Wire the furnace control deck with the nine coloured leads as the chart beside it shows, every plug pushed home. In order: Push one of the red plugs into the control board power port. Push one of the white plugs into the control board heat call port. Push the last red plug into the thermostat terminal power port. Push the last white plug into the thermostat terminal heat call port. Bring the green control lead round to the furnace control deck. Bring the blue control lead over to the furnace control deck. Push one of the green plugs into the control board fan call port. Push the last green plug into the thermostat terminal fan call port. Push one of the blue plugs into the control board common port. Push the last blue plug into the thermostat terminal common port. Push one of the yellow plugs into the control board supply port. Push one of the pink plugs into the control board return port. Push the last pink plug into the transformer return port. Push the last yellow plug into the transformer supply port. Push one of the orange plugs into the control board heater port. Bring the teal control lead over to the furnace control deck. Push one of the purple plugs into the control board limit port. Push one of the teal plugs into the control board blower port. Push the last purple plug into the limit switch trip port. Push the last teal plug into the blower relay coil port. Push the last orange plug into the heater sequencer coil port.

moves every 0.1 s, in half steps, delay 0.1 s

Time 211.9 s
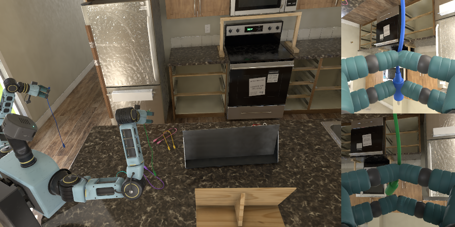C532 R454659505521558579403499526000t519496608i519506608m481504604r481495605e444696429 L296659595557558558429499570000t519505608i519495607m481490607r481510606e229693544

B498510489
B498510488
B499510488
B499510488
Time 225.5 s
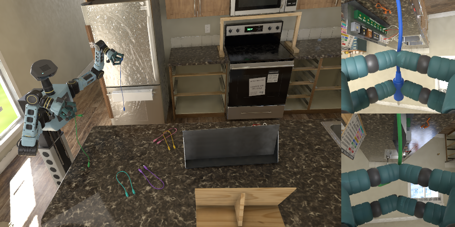C532 R363659523581558508491499600000t519496608i519506608m481504604r481495605e289696507 L393659703574558466541500591000t519505607i519494608m481491607r481510607e322693748

B500510494
B499510494
B499509495
B500508495
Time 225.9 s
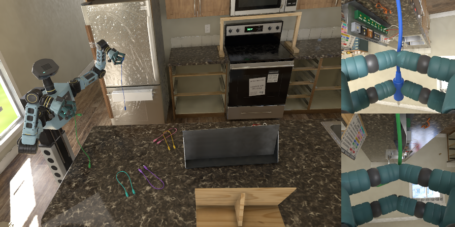C532 R362659526581558506493499600000t519496608i519506608m481504604r481495605e287696511 L395659705574558465543500590000t519505607i519494608m481491607r481510607e325693751

B500507496
B500506497
B500504497
B500503498
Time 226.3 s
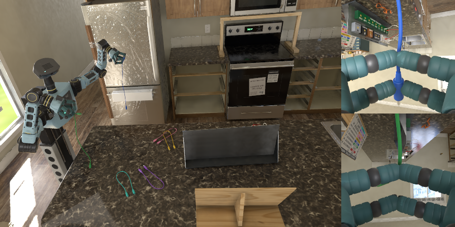C532 R361659528582558505494499600000t519496608i519506608m481504604r481495605e286696514 L396659707573558464544500590000t519504607i519494608m481491607r481510607e327693754

hold
hold
B500501499
B500503498
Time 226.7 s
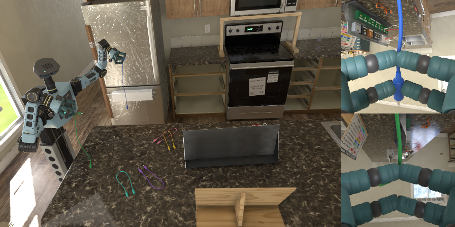C532 R361659528582558505494499600000t519496608i519506608m481504604r481495605e286696515 L396659707573558464544500590000t519504607i519494608m481491607r481510607e328693754

B499505497
B499507496
B500508495
B500508495
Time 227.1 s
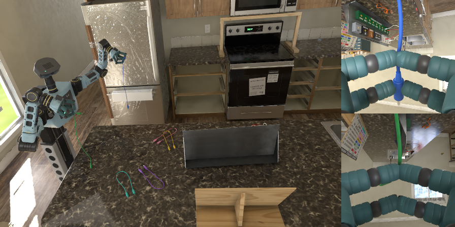C532 R360659529582558504495499600000t519496608i519506608m481504604r481495605e285696516 L397659707573558463545499589000t519504607i519494608m481491607r481510607e329693756

B499509495
B499510494
B500510494
B500510494
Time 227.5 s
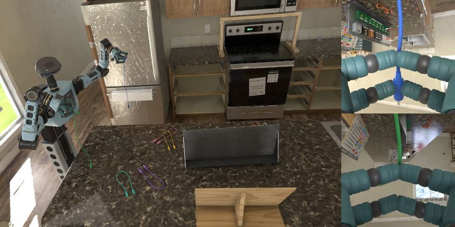C532 R359659532582558503497499600000t519496608i519506608m481504604r481495605e283696520 L399659709572558462547500588000t519504607i519494608m481491607r481510607e331693758

B500510494
B499510494
B499509495
B500508495
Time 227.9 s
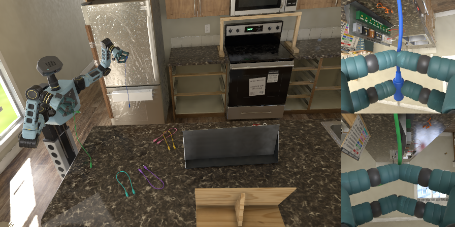C532 R358659534582558501499499600000t519496608i519506608m481504604r481495605e282696524 L401659711572558461548500588000t519504607i519494608m481491607r481510607e334693761

B500508495
B500507496
B500505497
B500503498
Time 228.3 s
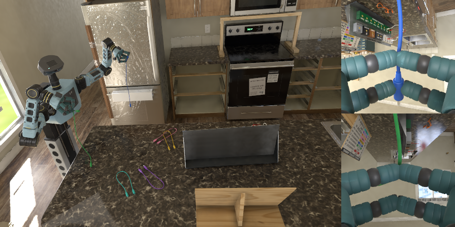C532 R357659536582558500500499600000t519496608i519506608m481504604r481495605e281696527 L402659713571558460549500587000t519505607i519494608m481491607r481510607e336693764

B499502499
hold
B500501499
B500502498
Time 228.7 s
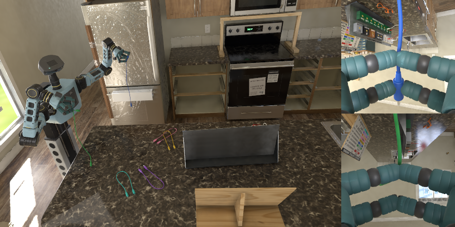C532 R356659537582558500500499600000t519496608i519506608m481504604r481495605e280696528 L402659713571558460550500587000t519505607i519494608m481491607r481510607e337693764

B500504498
B500505497
B500507496
B500508496
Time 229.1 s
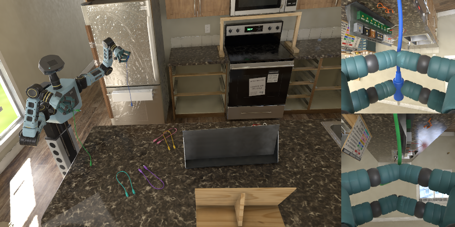C532 R356659537582558499501499600000t519496608i519506608m481504604r481495605e280696529 L404659713571558459550500586000t519505607i519494609m481491607r481510607e338693765

B500508495
B499509494
B499510494
B499510494
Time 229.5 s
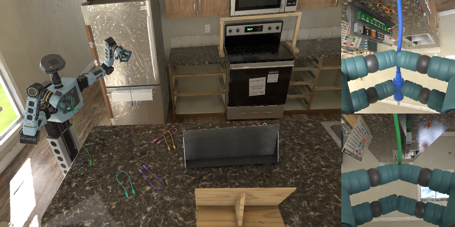C532 R355659540582558498503499600000t519496608i519506608m481504604r481495605e279696533 L405659715570558458552500585000t519505607i519494609m481491607r481510607e340693768

B500510494
B500510494
B500510494
B499510495
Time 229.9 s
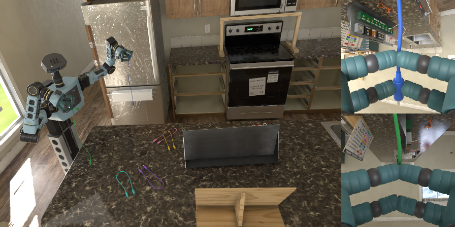C532 R354659543582558496505499600000t519496608i519506608m481504604r481495605e277696537 L407659717569558457553500585000t519504607i519494609m481491607r481510607e343693771

B499509495
B500507495
B500506496
B500505497
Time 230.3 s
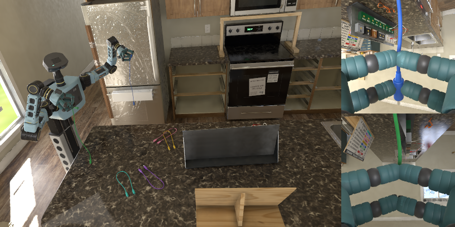C532 R353659545582558495506499600000t519496608i519506608m481504604r481495605e276696540 L409659718569558455555500584000t519504607i519494609m481491607r481510607e346693773

B500504498
B500503498
hold
B500501500
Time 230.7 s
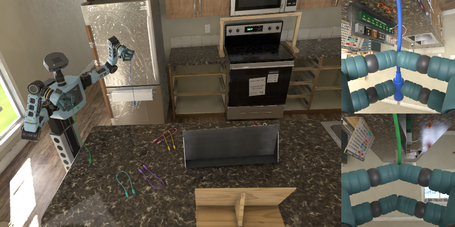C532 R352659546581558495507499600000t519496608i519506608m481504604r481495605e276696542 L410659719568558455555500583000t519504607i519494609m481491607r481510607e347693774

B500502499
B499503498
B499505497
B500507496
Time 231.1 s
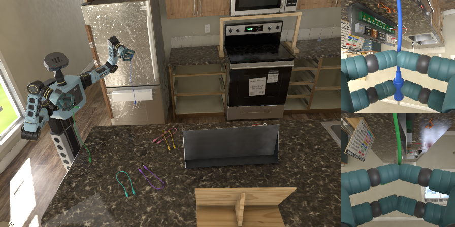C532 R352659546581558494507499600000t519496608i519506608m481504604r481495605e275696543 L410659719568558455556499583000t519505607i519494609m481491607r481510607e348693775

B500508495
B500508495
Li500519480 B500509495
B499510494
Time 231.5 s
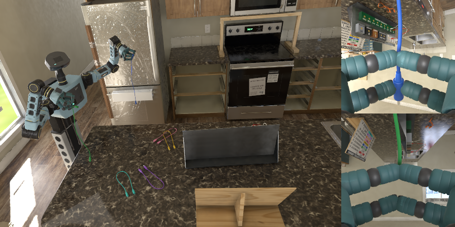C532 R351659549581558493509499600000t519496608i519506608m481504604r481495605e275696546 L412659720567558454557500582000t519504607i519494609m481491607r481510606e350693777

B499510494
B500510494
B500510494
B499510494
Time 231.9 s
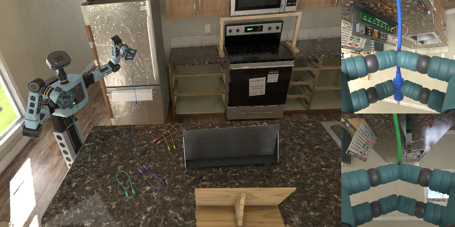C532 R350659551581558492511499599000t519496608i519506608m481504604r481495605e274696550 L414659722567558453558500581000t519504607i519494609m481491607r481510606e353693780

B499509495
B500508495
B500507496
B500505497
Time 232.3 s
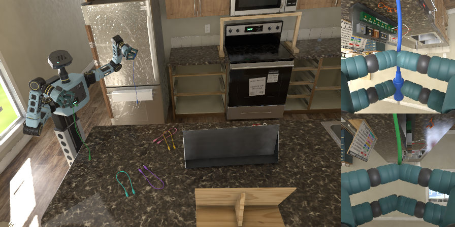C532 R349659554581558490512499599000t519496608i519506608m481504604r481495605e273696554 L416659723566558451560500580000t519505607i519494609m481491607r481510606e356693782

B500504498
B500503498
hold
hold
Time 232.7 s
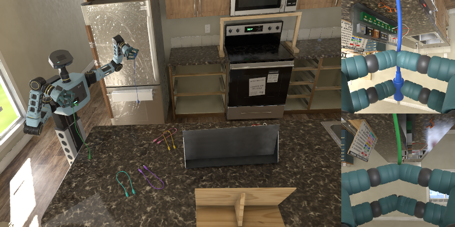C532 R349659555581558490513499599000t519496608i519506608m481504604r481495605e272696555 L417659724565558451560500580000t519505607i519494609m481491607r481510606e358693783

B500502499
B499504498
B499505497
B500506496
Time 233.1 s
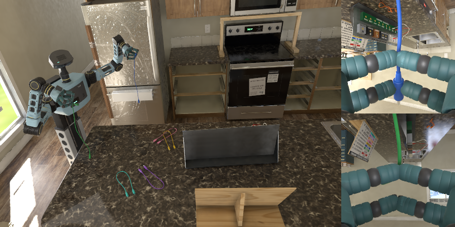C532 R349659555581558490513499599000t519496608i519506608m481504604r481495605e272696556 L417659724565558451560499580000t519505607i519494609m481491607r481510606e358693784

B500507496
B500508495
B500509495
B499510494
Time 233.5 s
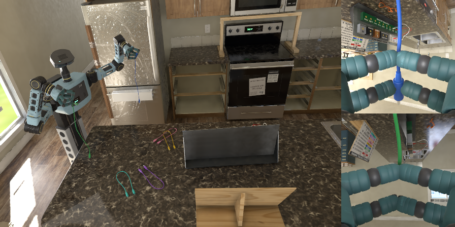C532 R348659557581558488515499599000t519496608i519506608m481504604r481495605e272696559 L419659725565558450562500579000t519504607i519494609m481491607r481510606e361693785

B499510494
B500510494
B500510494
B499510494
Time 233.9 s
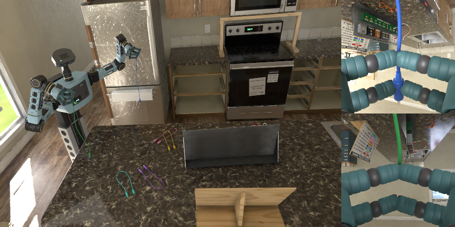C532 R347659560581558487516499599000t519496608i519506608m481504604r481495605e271696563 L421659727564558449563500578000t519504607i519494609m481491607r481510606e364693788

B499510494
B500509495
B500508496
B500506496
